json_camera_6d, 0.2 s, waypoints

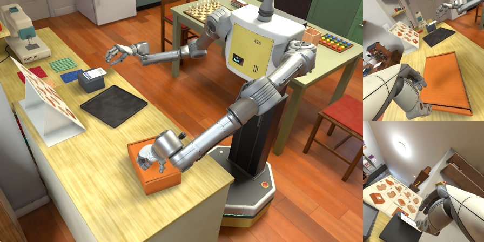R -410 -340 1822, -71 71 -7, -37 -45 -81, 21, tips 16 33 134, 25 70 136, 7 70 136, -11 44 72. L -103 177 1231, 11 73 68, 82 32 -47, 44, tips 14 -21 134, 25 -81 135, 6 -81 136, -11 -82 131. Camera 1096, 4 -74 -67
{"right": {"position": [-0.410, -0.340, 1.822], "rotation": [0.606, 0.549, -0.575, -0.367, -0.449, -0.815], "gripper": 0.021, "thumb": [0.016, 0.033, 0.134], "index": [0.025, 0.070, 0.136], "middle": [0.007, 0.070, 0.136], "ring": [-0.011, 0.044, 0.072]}, "left": {"position": [-0.103, 0.177, 1.231], "rotation": [0.558, -0.608, 0.565, 0.823, 0.319, -0.470], "gripper": 0.044, "thumb": [0.014, -0.021, 0.134], "index": [0.025, -0.081, 0.135], "middle": [0.006, -0.081, 0.136], "ring": [-0.011, -0.082, 0.131]}}

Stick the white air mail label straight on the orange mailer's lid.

{"right": {"position": [-0.421, -0.317, 1.833], "rotation": [0.606, 0.550, -0.574, -0.262, -0.543, -0.797], "gripper": 0.021, "thumb": [0.016, 0.032, 0.134], "index": [0.026, 0.070, 0.136], "middle": [0.007, 0.070, 0.136], "ring": [-0.011, 0.044, 0.072]}, "left": {"position": [-0.103, 0.178, 1.231], "rotation": [0.558, -0.608, 0.565, 0.823, 0.319, -0.470], "gripper": 0.044, "thumb": [0.014, -0.021, 0.134], "index": [0.024, -0.080, 0.135], "middle": [0.006, -0.081, 0.136], "ring": [-0.011, -0.082, 0.131]}}
